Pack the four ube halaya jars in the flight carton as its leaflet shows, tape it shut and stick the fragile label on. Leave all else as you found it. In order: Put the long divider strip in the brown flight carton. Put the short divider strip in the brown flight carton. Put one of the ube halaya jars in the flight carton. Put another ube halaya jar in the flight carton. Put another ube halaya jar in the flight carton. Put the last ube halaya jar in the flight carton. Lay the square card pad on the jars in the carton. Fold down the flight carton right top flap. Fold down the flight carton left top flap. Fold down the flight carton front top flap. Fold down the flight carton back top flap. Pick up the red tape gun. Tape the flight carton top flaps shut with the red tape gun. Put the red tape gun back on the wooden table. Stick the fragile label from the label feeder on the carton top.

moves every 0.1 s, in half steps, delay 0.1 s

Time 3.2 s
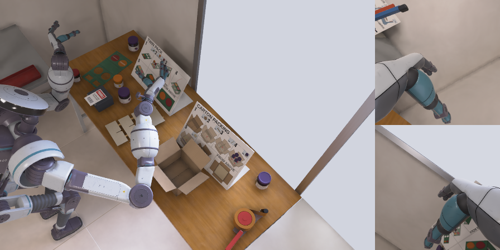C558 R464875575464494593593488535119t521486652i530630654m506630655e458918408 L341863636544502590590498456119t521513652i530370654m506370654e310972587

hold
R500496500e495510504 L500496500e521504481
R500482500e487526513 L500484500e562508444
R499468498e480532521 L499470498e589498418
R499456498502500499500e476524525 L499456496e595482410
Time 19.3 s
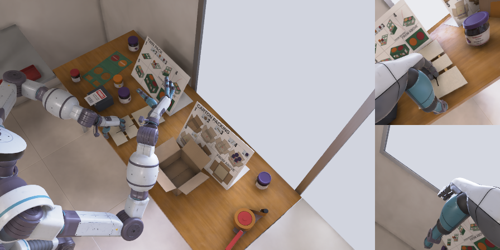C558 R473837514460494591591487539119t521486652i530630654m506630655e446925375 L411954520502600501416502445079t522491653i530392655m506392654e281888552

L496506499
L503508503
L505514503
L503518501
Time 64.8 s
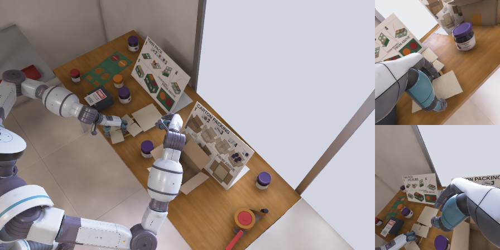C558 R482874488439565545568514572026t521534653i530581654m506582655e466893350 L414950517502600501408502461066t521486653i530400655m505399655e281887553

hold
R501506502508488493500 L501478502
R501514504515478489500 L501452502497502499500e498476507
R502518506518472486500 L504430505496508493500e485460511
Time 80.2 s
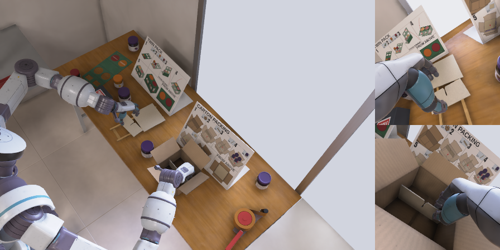C558 R513946446502600502572497569000t522548654i530569655m506567654e455902318 L433936534502600502428502431078t521491653i530393655m506393654e304870556

hold
Rt500500499i500501500m500501500
Rt500499500i500502500m500502500
R500500500t500497500i500504500m500504500
Rt500497500
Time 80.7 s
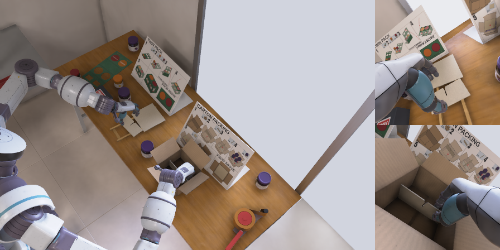C558 R513946446501600502572497569003t522547654i530571654m506570654e455902318 L433936534502600502428502431078t521491653i530393655m506393654e304870556

Rt500497500i500502500m500502500
Rt499498500i500499500
hold
hold
Rt500497500i500503500m500504500
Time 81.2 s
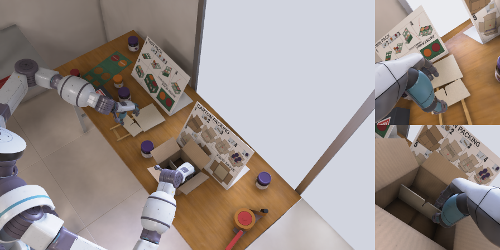C558 R513946446501600502572497569008t522544653i530572654m506572654e455902318 L433936534502600502428502431078t521491653i530393655m506393654e304870556

Rt500496500i500504500m500505500
hold
hold
hold
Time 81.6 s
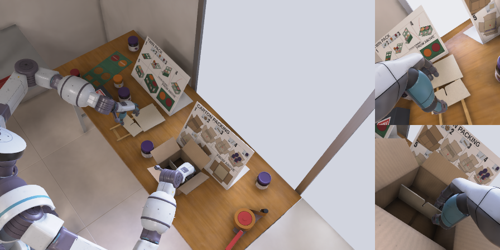C558 R513946446501600502572497569016t521540653i530576654m506577654e455902318 L433936534502600502428502431078t521491653i530393655m506393654e304870556

hold
R500480500 L488528489497500503500
R500460500 L474554479494502506500
R500446500 L469566476492502509500
R500440500 L475558481494500506500e493518498
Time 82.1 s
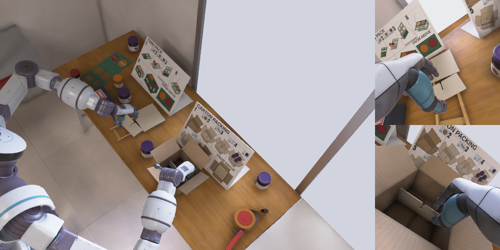C558 R513940446502600503572497569016t521540654i530576654m506577654e456900318 L429944530498600498427497432078t521491653i530393655m506393654e302873555

R500426500 L486544488
R500412500e518466505 L494528496
R500406500 L498518501
R500410500500500500500 L497516499
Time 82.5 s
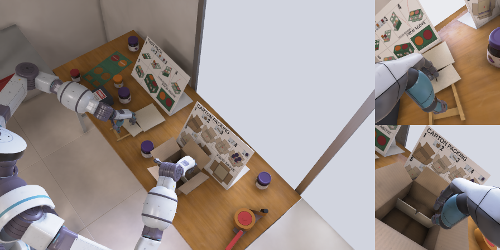C558 R513922446502600503572497569016t521540654i530576654m506577654e460894319 L427951529497600497427495431078t521491653i530393655m506393654e302876555

R500444500 L494512494
L488506489
L483506487
L480506483
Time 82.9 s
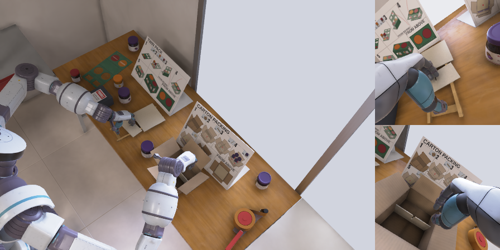C558 R513915446502600503572497569016t521540654i530576654m506577654e461892320 L425953527497600497427496431078t521491653i530392655m506392654e300877555

L477504482499500503500i499501500
L475504483
L476504485
L478504484e488496502
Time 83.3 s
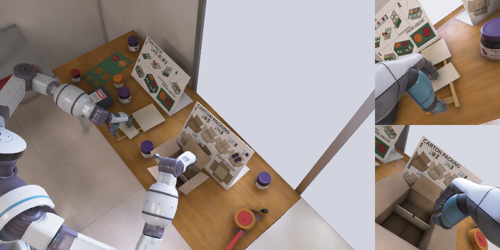C558 R513915446502600503572497569016t521540654i530576654m506577654e461892320 L420953524497600497427496432079t521491653i529392655m506392654e297878555

L477504482i500502500e490494501
L477504482
R500500500 L478504484
L480504483
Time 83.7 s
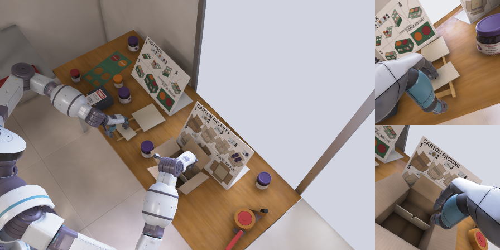C558 R513915446502600503572497569016t521540654i530576654m506577654e461892320 L415953520497600497427496432078t521491653i529393654m506392654e295877555

L486504490
hold
Li501501500
hold
L497504499
L492504496m500501501
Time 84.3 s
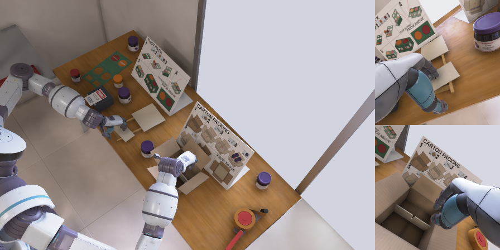C558 R513915446502600503572497569016t521540654i530576654m506577654e461892320 L414953519497600497427496432077t521491653i530394654m506393654e294877555

L487504492i500500501
L484504489
L482506489i500499500
L482506489m500502500
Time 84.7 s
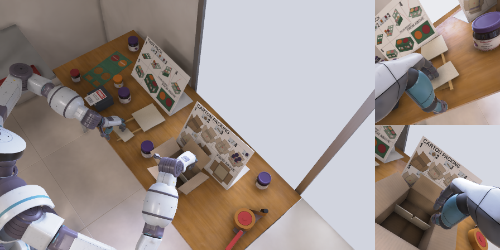C558 R513915446502600503572497569016t521540654i530576654m506577654e461892320 L412953518497600497427496431078t521491653i530393655m506392655e292878555

L484506489
L489506493
hold
hold
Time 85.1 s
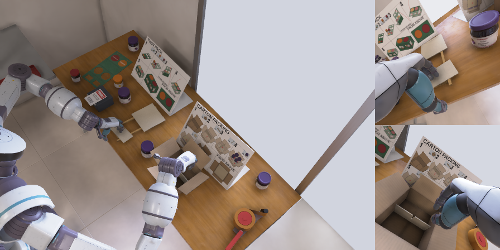C558 R513915446502600503572497569016t521540654i530576654m506577654e461892320 L409953516497600498427496432078t521491653i530393655m506393655e291878555

Li499500500
L498504501t500502500i499499500m500499500
L503494501i499498500m500498500e503490503
L508486506500500500500e506486504
L526486515501502497500m500498500
L538494521503502495500
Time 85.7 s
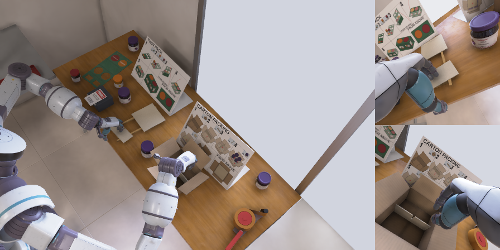C558 R513915446502600503572497569016t521540654i530576654m506577654e461892320 L410951517497600498427496432081t521493653i529391655m506392655e292876556

L546500525504500494500
L542504524506500494500i501500500
L528512516
L513520506e510506497
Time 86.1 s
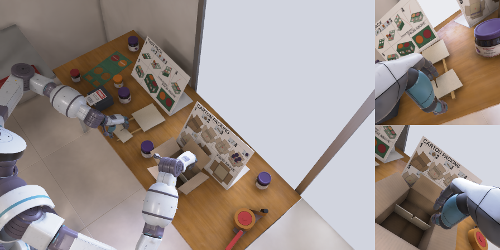C558 R513915446502600503572497569016t521540654i530576654m506577654e461892320 L420952522501600501426501432082t521493653i530391655m506391654e296878555

L504526501e506506498
L500526500
L498518501
L500506500
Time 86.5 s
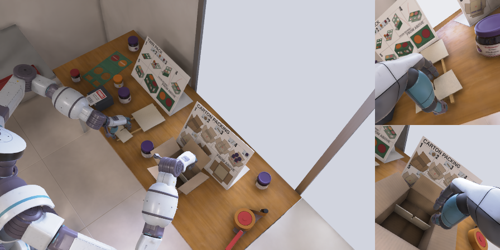C558 R513915446502600503572497569016t521540654i530576654m506577654e461892320 L420956522501600501427501432082t521493653i530391655m506391654e297880555

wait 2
R500500500
hold
L501500502
L501498502
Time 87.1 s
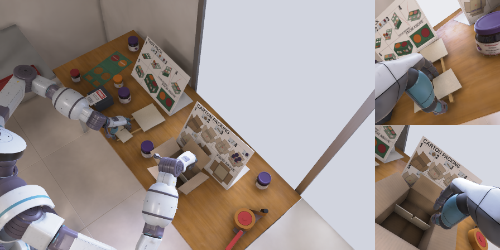C558 R513915446502600503572497569016t521540654i530576654m506577654e461892320 L420956522501600501426502432082t521493653i530391655m506391654e297880554

hold
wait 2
Lt500497500i500503500m500503500
Lt500493500i500507500m500507500
Lt500490500i500510500m500510500
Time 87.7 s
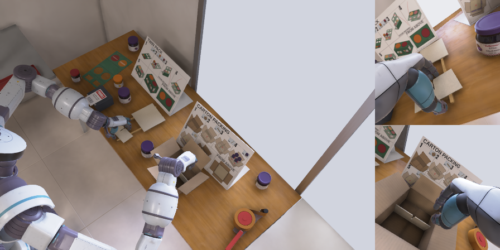C558 R513915446502600503572497569016t521540654i530576654m506577654e461892320 L421956522501600501427502432077t521490653i530394655m506393655e297880555

Lt500489500i500511500m500511500
Lt500489500i500511500m500511500
Lt500499500i500501500m500499500
Lt500496500i500501500m500498500
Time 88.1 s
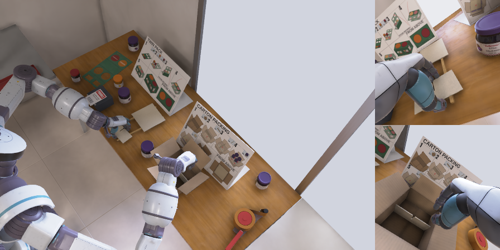C558 R513915446502600503572497569016t521540654i530576654m506577654e461892320 L421956522501600501427502432065t521487654i530401655m506402655e297880555

hold
Lt500494499i500503499m500501499
Lm500502499
hold
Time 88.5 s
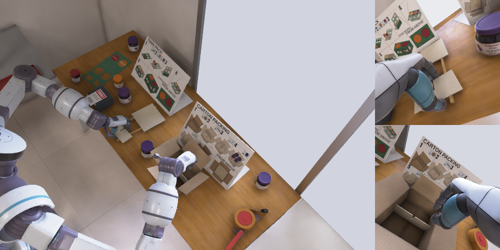C558 R513915446502600503572497569016t521540654i530576654m506577654e461892320 L421956522501600501427502432066t521486653i530399654m506399654e297880555

hold
L500492500
L500484500
L500478500
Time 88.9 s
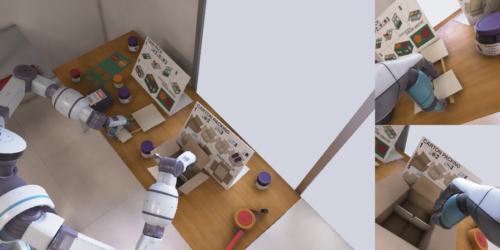C558 R513915446502600503572497569016t521540654i530576654m506577654e461892320 L421955522501600501426502432066t521486653i530399654m506400654e297879555

L500480500
L500480500
L500482500
L500488500
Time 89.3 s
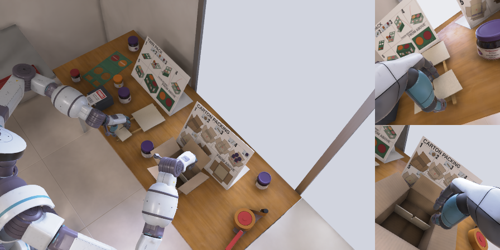C558 R513915446502600503572497569016t521540654i530576654m506577654e461892320 L420951522501600501427502432066t521486653i530399654m506400654e297878555

hold
hold
R482496508511506507500t500499500i500501500m500501500 L500478500e501484504
R461490517523514513500t500495500i500505500m500504500 L502458499499500498500e497476505
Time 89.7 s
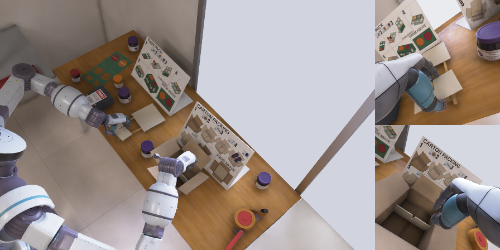C558 R512915447500600505573496568016t521540653i530576654m506577654e461892319 L420949522501600501426502432066t521486653i530399654m506400654e297876555

R452488520528516516500m500505500 L503452497495496491500e489482504
R452488520530516515500 L507464496491492484500
R450490521528516516500 L511474494484490478500
R452490522528516516500 L513478494483488474500
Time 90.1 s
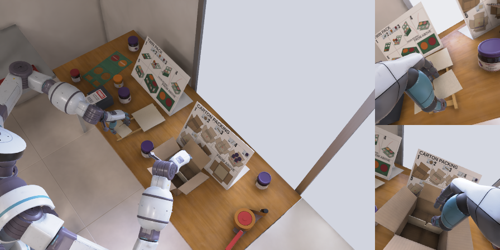C558 R500912453490595529582491556026t521535654i530581654m506582654e457897315 L423940521514599493431505428066t521486653i530399654m506400654e293875556

R452490522528516516500 L512482492481486473500
R452492522528516516500 L513484489480486471500
R452492520528516516500 L515484489482486470500
R452492522528516516500e477532487 L513484489482486470500e471520495
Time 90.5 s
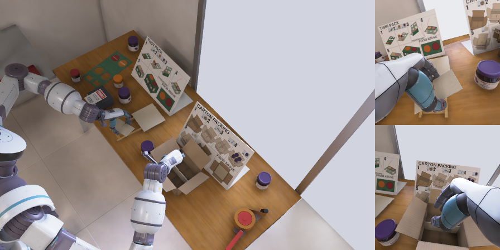C558 R491910457486587547589491545026t521535654i530581654m506582654e453903312 L426936518532593483439507421066t521486653i530399654m506400654e286879555

R451492522530516515500 L513484489480486471500e473520494
R449492523530514515500 L513484489480486471500e474526492
R449494523528514516500 L513486489482486470500e478532490
R451492522528516516500 L515484489482486470500e480532490
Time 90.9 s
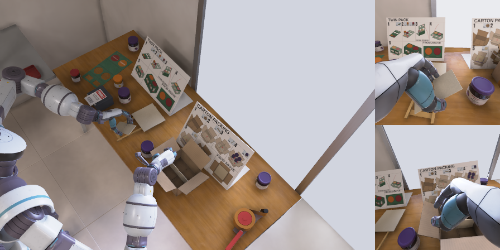C558 R481907463483573566594492533026t521535654i530581654m506582654e447912311 L430932516552581475448507415066t521486653i530399654m506400654e281884553

R451494522528516516500 L515486487480486471500t501495500e483538487
R451492522528516516500 L515484489480484471500e484542484
R449494523528516516500 L515488487482486470500e488544483
R452494522528516514500 L515488487482486470500e492546482
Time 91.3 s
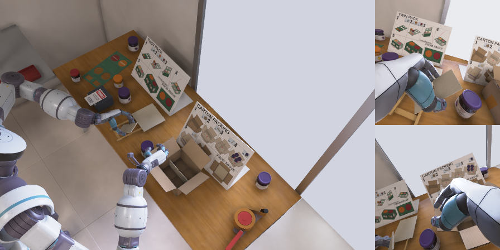C558 R471905468484556581598498520026t521535654i530581654m506582654e438925315 L434928513570565471459504409066t522486653i530399654m506400654e278892551

R469498514518510509500 L517486486482486470500e495550478
L518484486482484470500e501554477
R501498502 L520484483482484470500e506558473
L523486480480486471500
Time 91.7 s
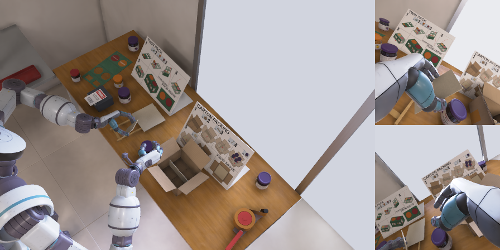C558 R467904470486549586599500516026t521535654i530581654m506582654e433932318 L438924510585545472469499405066t522486653i530399654m506400654e278902546

L527480479480484471500e518578458
L527478479479482475500e524594446
L528476476479478480500e538602435
L530472476477474482500e550602427
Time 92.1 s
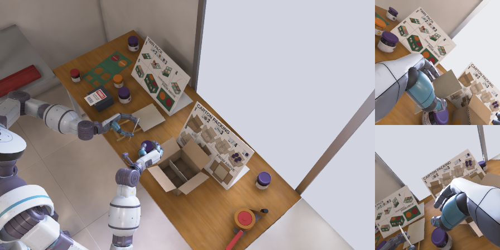C558 R467904470486550586599500516026t521535654i530581654m506582654e433932318 L443918506594525477479488403066t522486653i530399654m506400654e283920536

L533470472476474485500e563602416
L535470472477474487500e572600405
L536468469477474487500e581596394
R500500500 L538466469477472487500e588588383
